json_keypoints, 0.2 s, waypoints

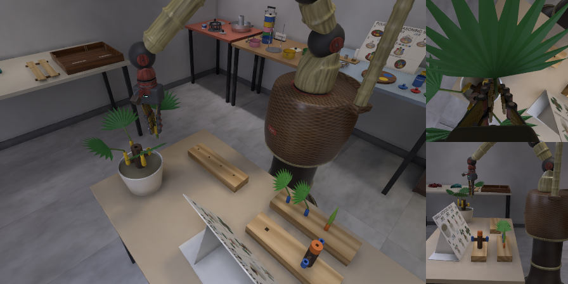R 708 -64 281, -1 1 -100, -79 62 1, 12. Camera 797 706 827, -30 -71 -64, -92 39 0
{"arm": {"points": [708.7, -65.1, 400.9, 720.3, -74.0, 280.7, 695.1, -54.3, 281.1]}}

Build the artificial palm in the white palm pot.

{"arm": {"points": [734.8, -78.6, 384.3, 741.4, -90.3, 264.3, 728.6, -66.1, 264.3]}}
